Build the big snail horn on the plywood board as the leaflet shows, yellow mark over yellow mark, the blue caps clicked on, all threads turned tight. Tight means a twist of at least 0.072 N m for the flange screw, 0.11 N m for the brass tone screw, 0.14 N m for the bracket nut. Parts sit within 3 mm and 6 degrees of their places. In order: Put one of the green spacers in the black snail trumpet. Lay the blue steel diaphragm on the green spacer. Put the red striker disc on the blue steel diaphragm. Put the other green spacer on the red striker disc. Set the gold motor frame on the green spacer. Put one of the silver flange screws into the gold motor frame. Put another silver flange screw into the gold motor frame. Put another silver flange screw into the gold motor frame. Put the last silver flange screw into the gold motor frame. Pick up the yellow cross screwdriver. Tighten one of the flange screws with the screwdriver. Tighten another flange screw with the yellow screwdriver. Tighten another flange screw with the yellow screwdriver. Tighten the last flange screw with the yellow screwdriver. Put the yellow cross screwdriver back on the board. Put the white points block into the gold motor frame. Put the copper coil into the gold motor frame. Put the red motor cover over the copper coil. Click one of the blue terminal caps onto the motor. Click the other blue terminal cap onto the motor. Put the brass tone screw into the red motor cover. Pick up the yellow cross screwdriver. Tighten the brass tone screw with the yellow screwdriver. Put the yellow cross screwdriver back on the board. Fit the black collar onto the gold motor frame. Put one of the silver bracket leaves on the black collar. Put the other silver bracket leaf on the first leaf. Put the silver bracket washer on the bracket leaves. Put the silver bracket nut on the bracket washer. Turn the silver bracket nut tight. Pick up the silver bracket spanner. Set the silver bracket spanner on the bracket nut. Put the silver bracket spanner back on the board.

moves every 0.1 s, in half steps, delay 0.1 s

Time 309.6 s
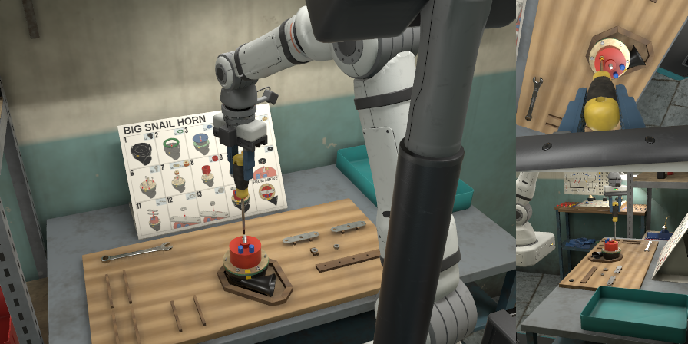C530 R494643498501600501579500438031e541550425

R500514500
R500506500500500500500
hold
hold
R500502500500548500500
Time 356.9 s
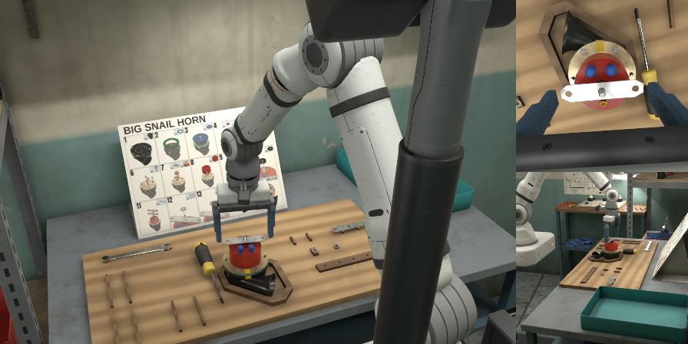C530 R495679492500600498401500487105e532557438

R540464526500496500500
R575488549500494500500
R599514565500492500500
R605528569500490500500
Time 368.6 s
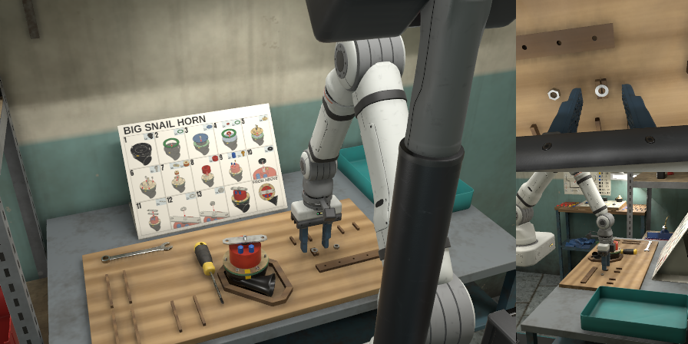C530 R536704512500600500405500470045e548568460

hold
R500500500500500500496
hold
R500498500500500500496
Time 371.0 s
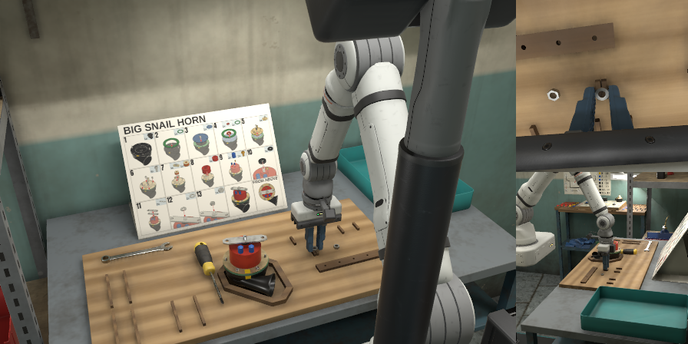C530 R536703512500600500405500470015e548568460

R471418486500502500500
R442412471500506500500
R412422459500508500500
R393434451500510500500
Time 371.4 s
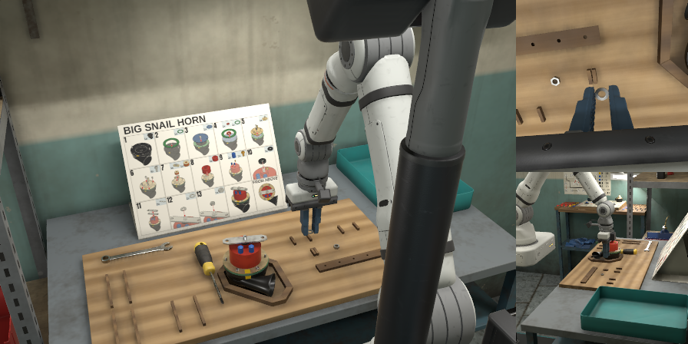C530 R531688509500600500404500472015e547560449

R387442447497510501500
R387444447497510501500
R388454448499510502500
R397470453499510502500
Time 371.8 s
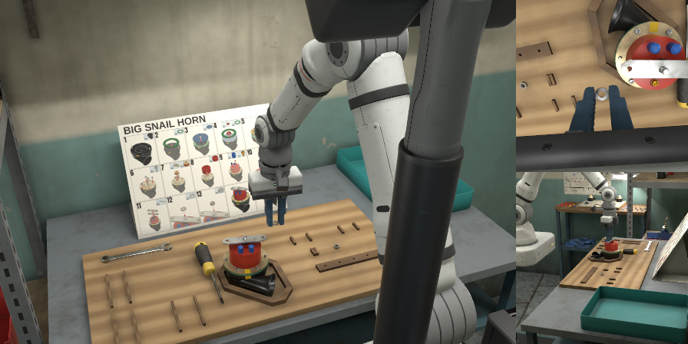C530 R509675499501600500402501478015e540555437

R432506469
R470536487
R494536498
R500516500
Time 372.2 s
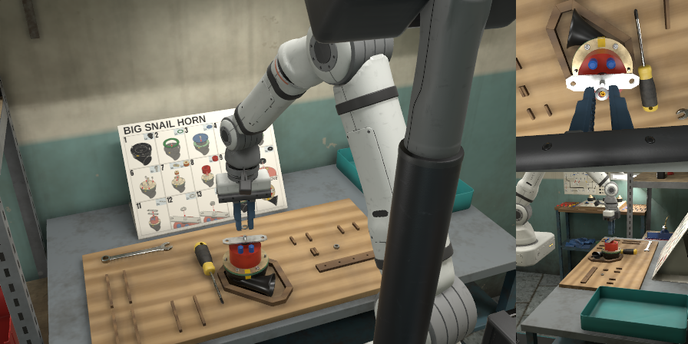C530 R494675492500600500402500483015e534555434

hold
hold
hold
R502508501
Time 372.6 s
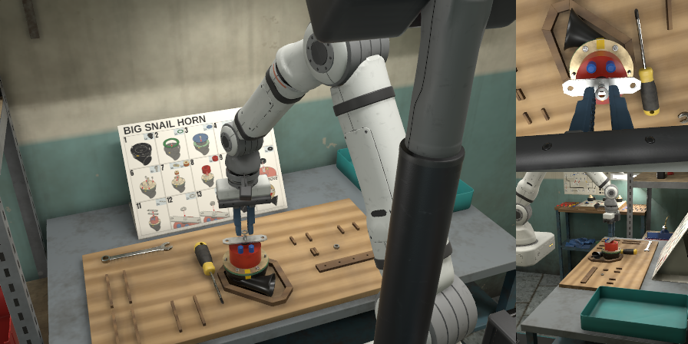C530 R494677492500600500402500483015e534556435

R500516500
R500522500
R500518500
R500510500
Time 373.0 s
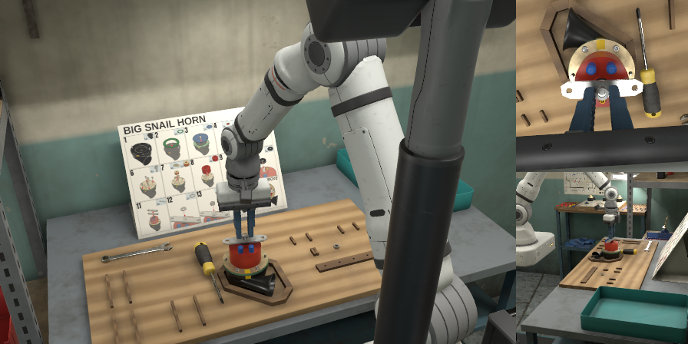C530 R494679492500600499402500483016e533557437

hold
hold
hold
R500496500
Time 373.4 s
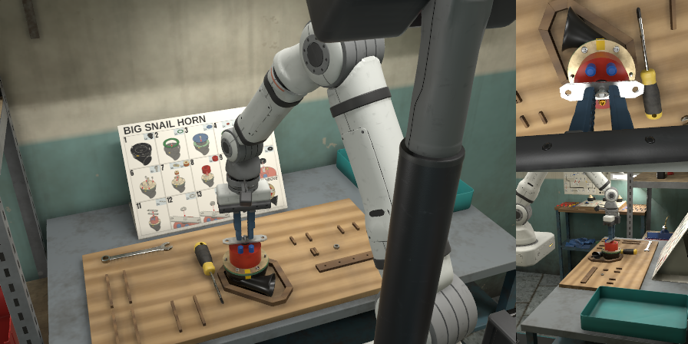C530 R494680492500600500402500483016e532557437

R500488500
R500482500
R501480498
hold
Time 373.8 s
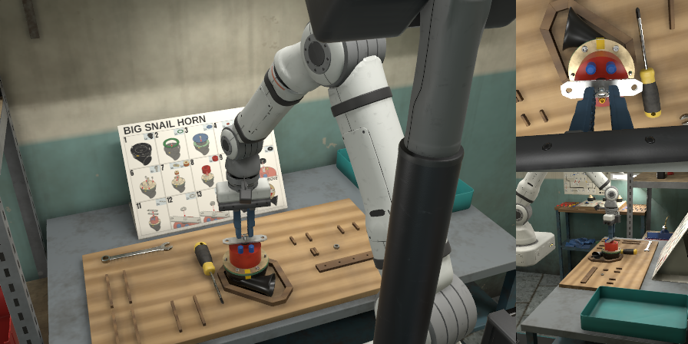C530 R494678492500600500402500483015e533556436

R500494500
hold
hold
R502504494
R502508489
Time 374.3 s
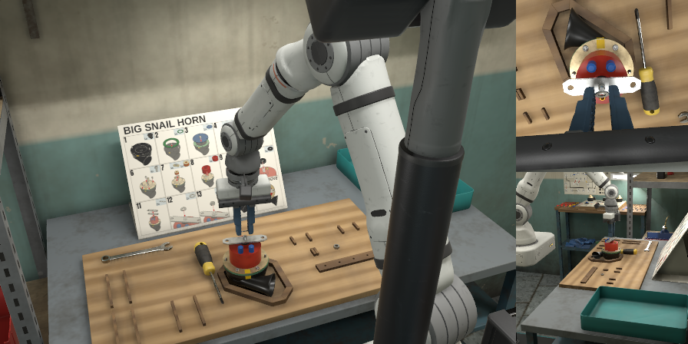C530 R494676492500600500402500483015e534556435

R502510489
R501508496
R500508500
R500508500
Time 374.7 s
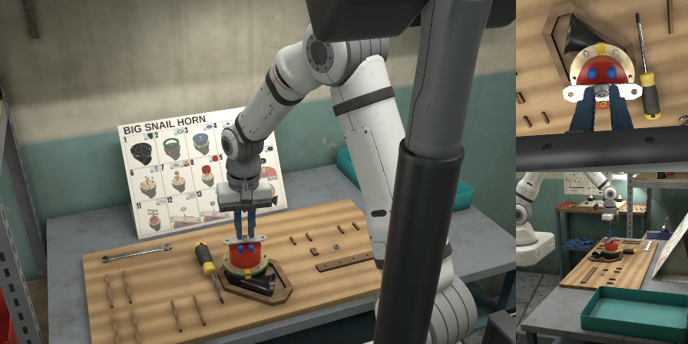C530 R495678491500600500402500483015e534556435

hold
hold
R499496502
R499492504
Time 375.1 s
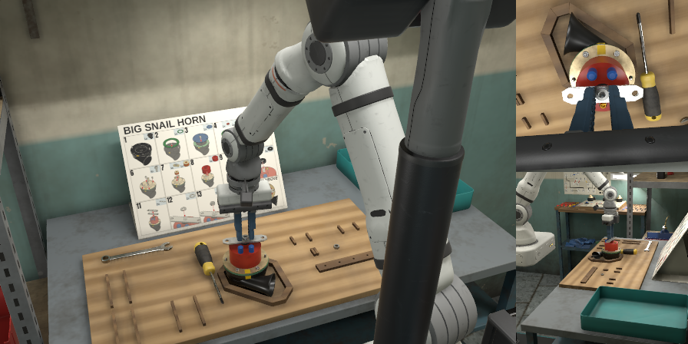C530 R495679491500600500402500483015e533556436

R500492507500500500506
R499498509
hold
hold
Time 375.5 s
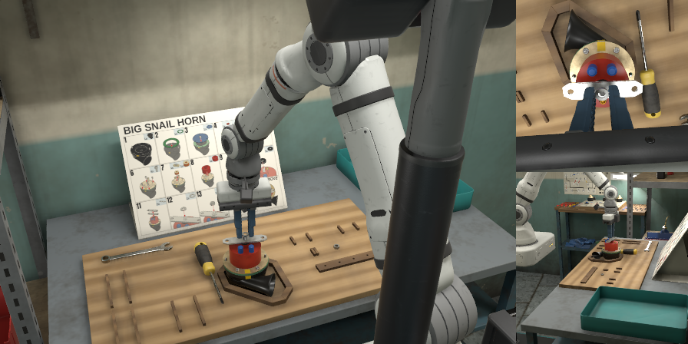C530 R495678492500600500402500483015e533556436

hold
hold
hold
hold
R500504500
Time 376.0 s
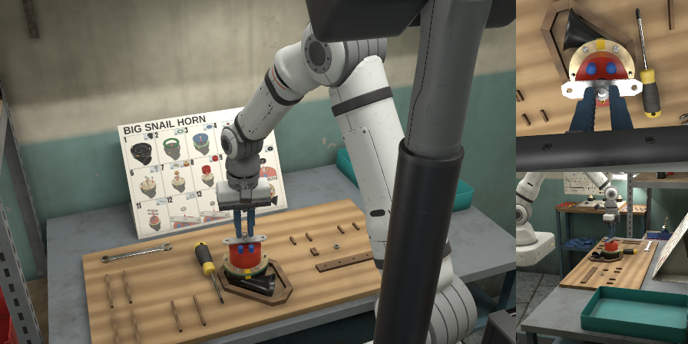C530 R494678492500600500402500483015e533556436

R500508500
R500512500
R500510500
R500506500
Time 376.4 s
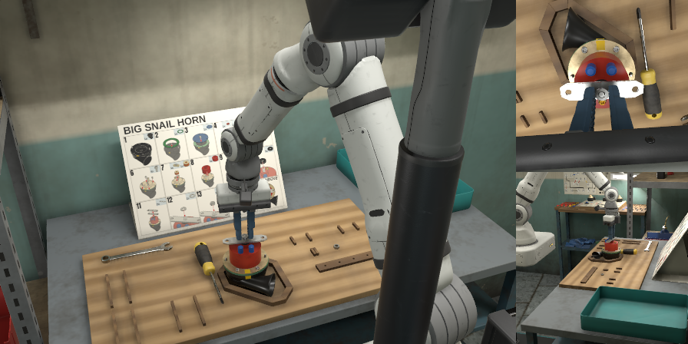C530 R494680492500600499402500483015e533557437

hold
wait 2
R501500498500500500510
R501500498500500500506
R500500500
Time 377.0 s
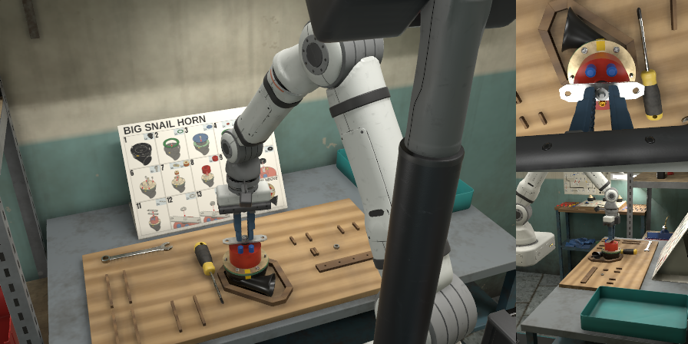C530 R494681492500600499402500483015e532557437

hold
hold
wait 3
R500486500
R504472501
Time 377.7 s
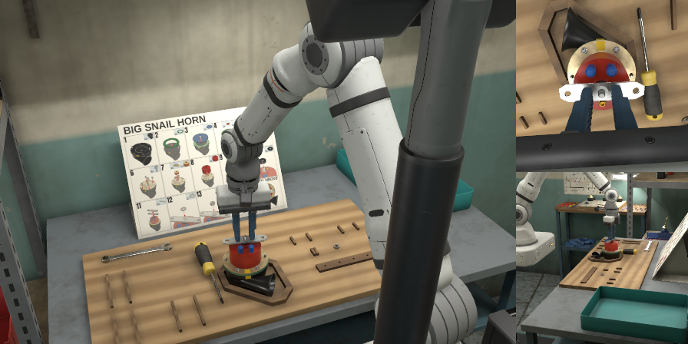C530 R494681492500600499402500483021e532557437

R517462507500490500500
R538468515500478500505
R573498531500458500500
R603530544500440500500
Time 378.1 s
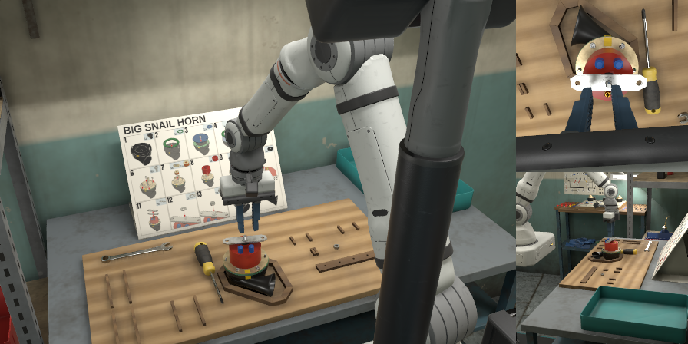C530 R498675494500600500403500476021e536555435

R620550550500428500500
R621552553502426501500
R620552550502426501500
R622552551500428500500
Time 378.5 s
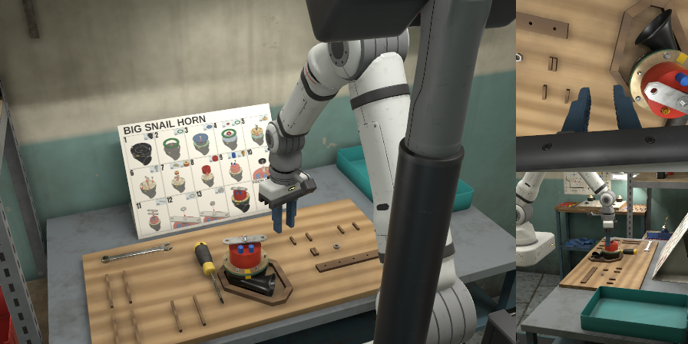C530 R520682503499600499424499435026e543557443

R620552550501428498500
R612550548503432499500
R584542536503444499500
R556536525501460498500
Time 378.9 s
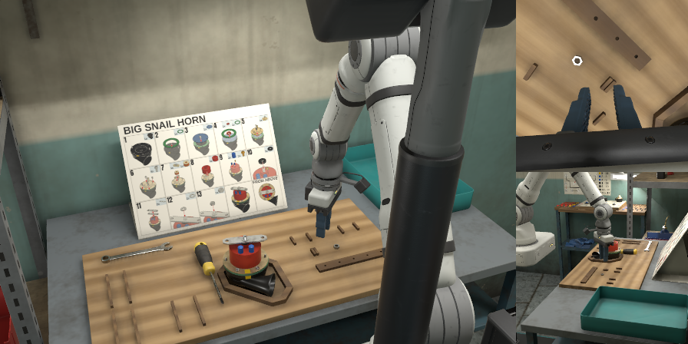C530 R544693513499600499464499407026e553563454

R524522511501478498500
hold
hold
R500498500
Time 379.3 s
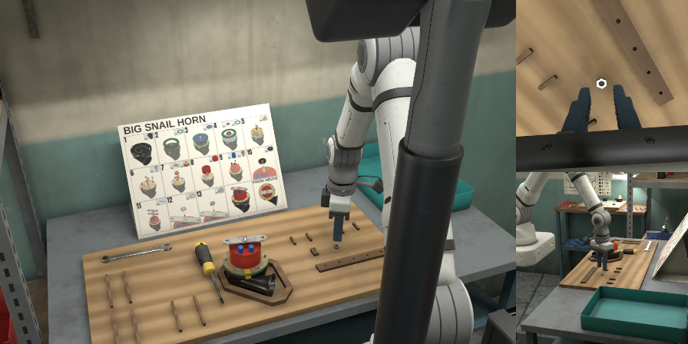C530 R551698516500600500482500402026e556566459

hold
R500508500
R500522500
R499534502
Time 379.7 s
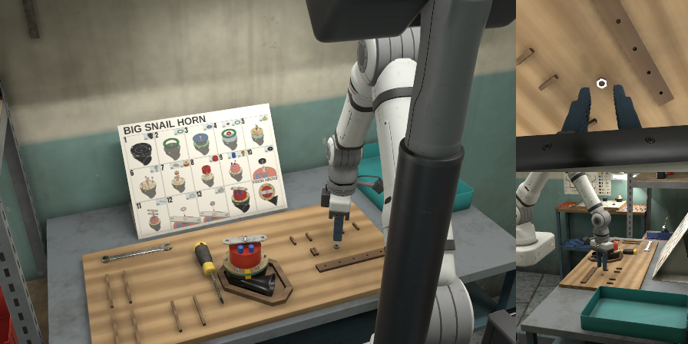C530 R551698516500600500481500402026e556566459

R499536502
R499530502
R500522500
R500512500
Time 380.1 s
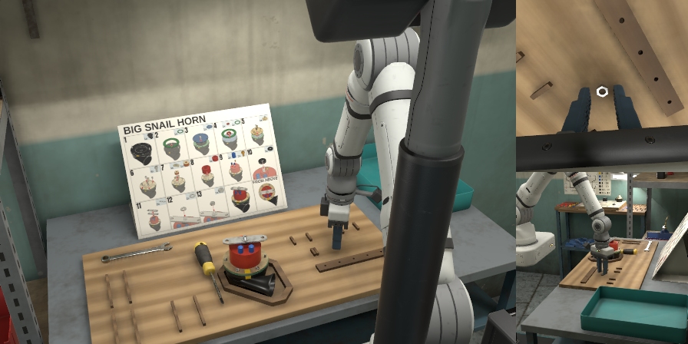C530 R551705516500600500481500402026e556570463

hold
hold
R500500500500498500474
hold
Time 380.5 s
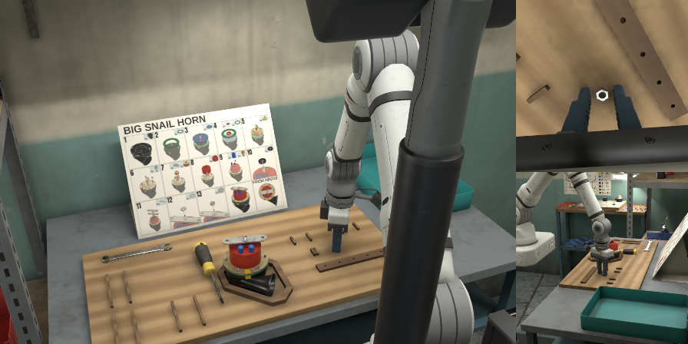C530 R551706516500600500481500402026e555571464

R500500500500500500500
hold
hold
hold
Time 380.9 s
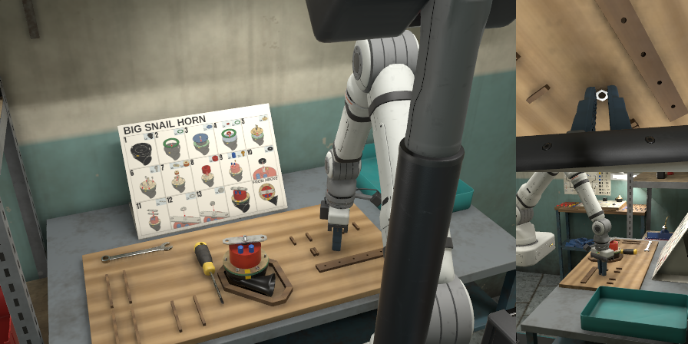C530 R551706516500600500482500402013e555571464

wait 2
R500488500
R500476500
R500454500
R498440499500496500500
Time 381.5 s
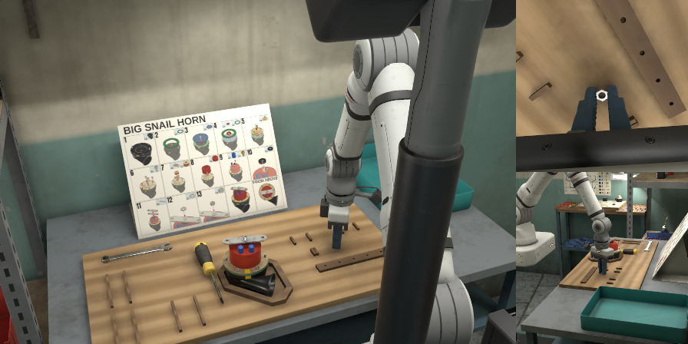C530 R551704517500600500482500402012e556570463

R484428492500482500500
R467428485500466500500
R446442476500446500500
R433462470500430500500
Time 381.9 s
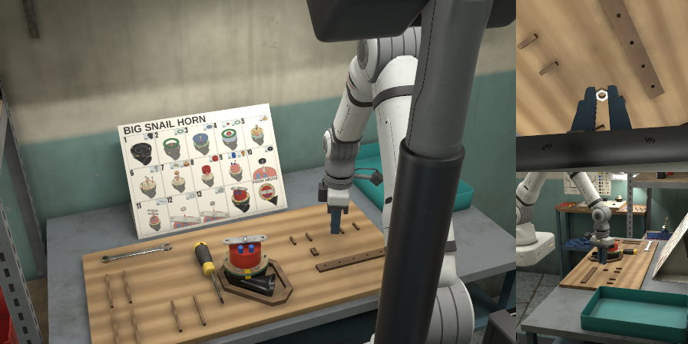C530 R548691515500600500493500400013e555562454

R428474467500422500500
R427474469499422502500
R425472468499424502500
R425472468499424502500
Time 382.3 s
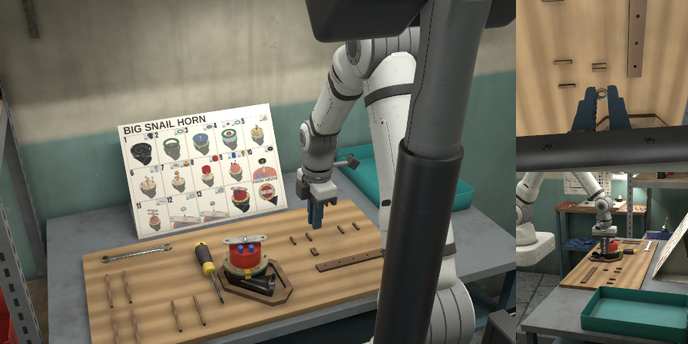C530 R534684509500600501543500410012e549558447

R425472468500422500500
R428474467500422500500
R428474467499422502500
R427474469499422502500
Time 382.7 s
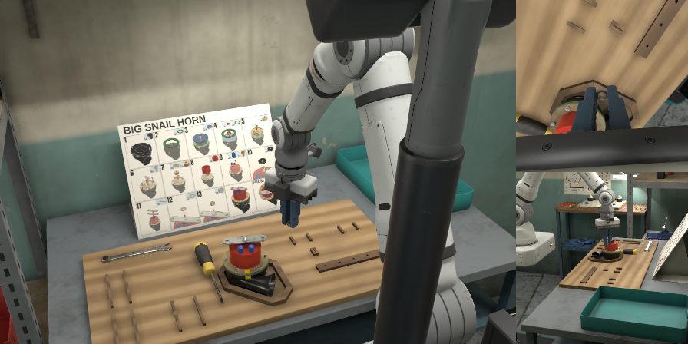C530 R519679503501600500584500445012e544555440

R425472468499422502500
R427472469500424500500
R433478470500426500500
R442490476499432502500
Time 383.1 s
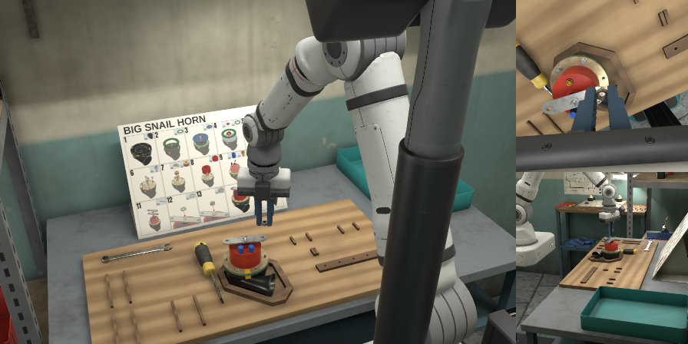C530 R504673496500600500600500497012e539554435

R459512482499454502500
R476528489499480502500
R492526495
R498510499500500500500
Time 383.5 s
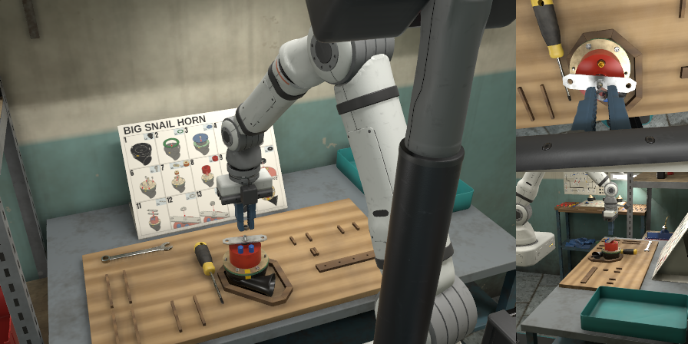C530 R495675492500600500595500530012e535555434

hold
hold
hold
R500508500
R501514498
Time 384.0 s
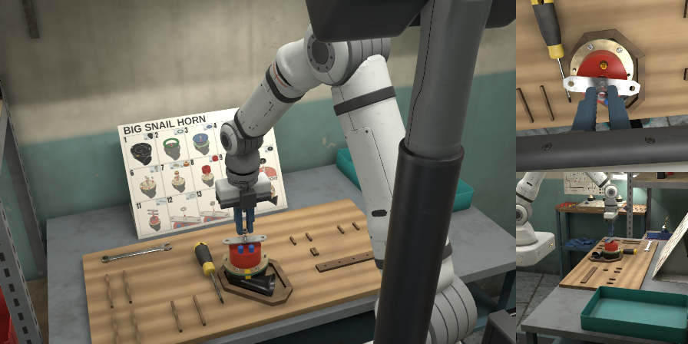C530 R495676492500600500595500530012e534555435

R501516498
R500512500
R500508500
hold
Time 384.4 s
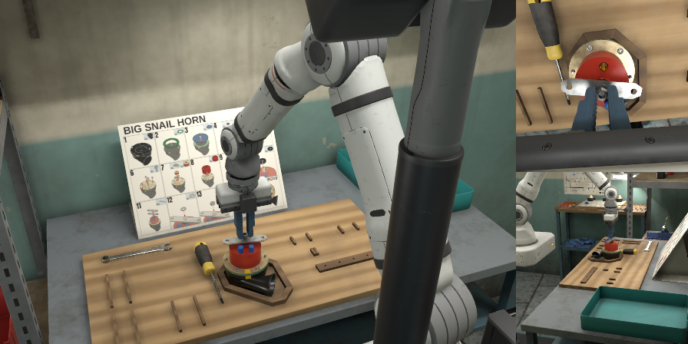C530 R495679492500600500595500530012e533556436

hold
R500504500500548500500
R500504500500598500500
R500504500500626500500
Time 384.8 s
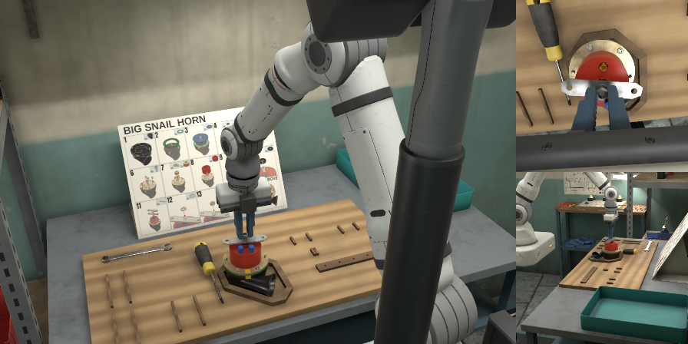C530 R495679492500600500598500521012e533556436

R500504500500628500500
R500504500501628498500
R500504500501628498500
R500504500500628500500
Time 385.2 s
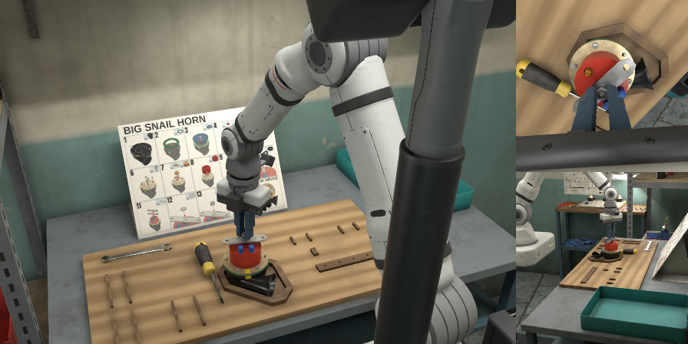C530 R495679492500600500579500438012e533556436

R500504500500628500500
R499504502498628499500
R499504502498628499500
R500504500500628500500
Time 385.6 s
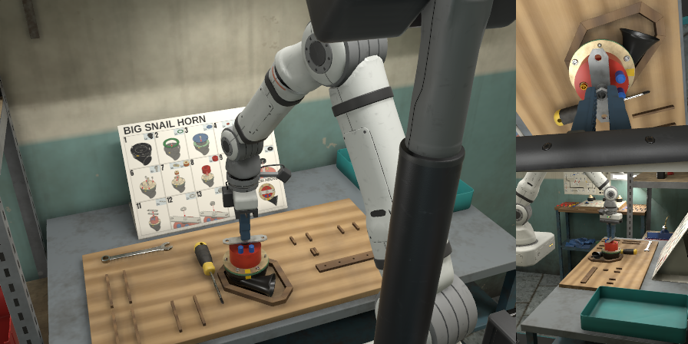C530 R495679492500600500502500400012e533556436

R500504500500628500500
R500504500500628500500
R502504501498628499500
R502504501498628499500
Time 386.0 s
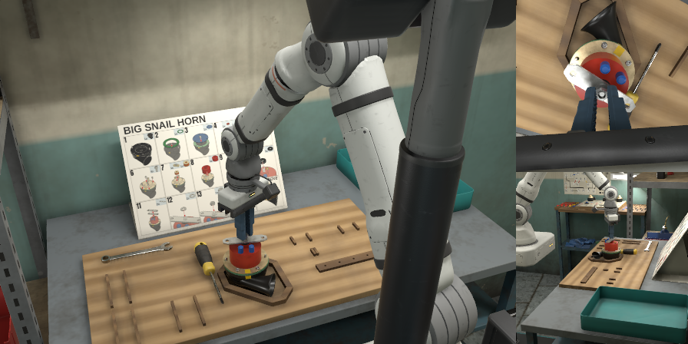C530 R495679492500600500424500435012e533556436

R500504500500628500500
R500504500501628498500
R500504500501628498500
R500504500498628499500
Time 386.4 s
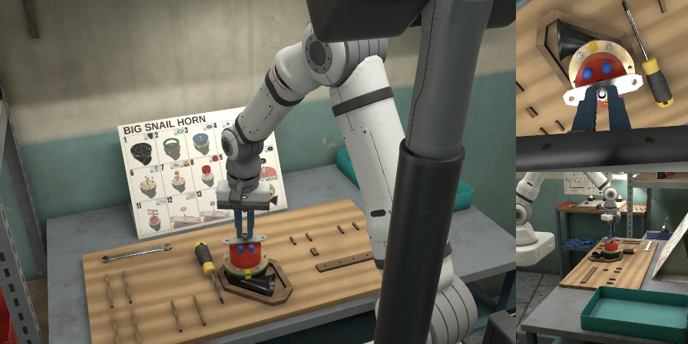C530 R495679492500600500402500517012e533556436

R500504500500628500500
R500504500500628500500
R500504500500628500500
R500504500500628500500
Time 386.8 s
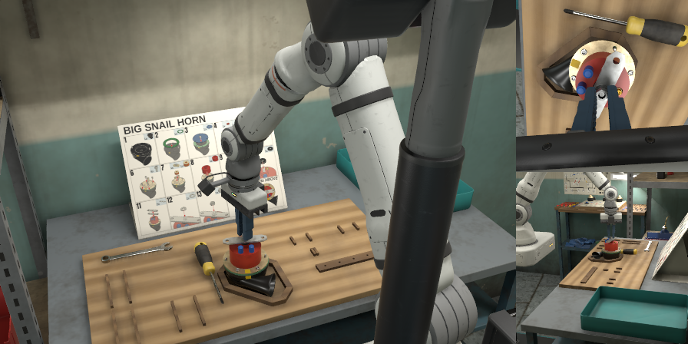C530 R495679492500600500451500587012e533556436

R500504500500628500500
R500504500498628499500
R500504500498620499510
R500504500498578499507
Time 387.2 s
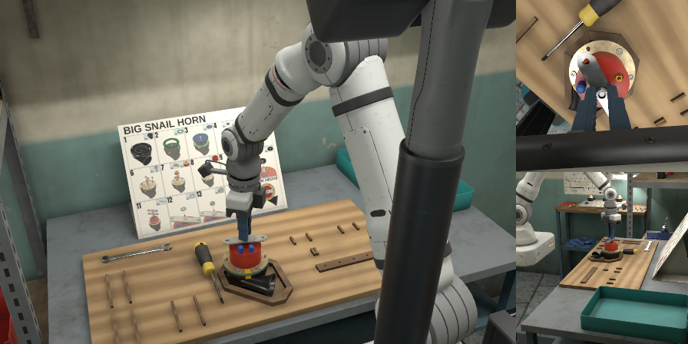C530 R495679492500600500536500593012e533556436

R500504500501534498500
hold
R500500500500500500500
hold
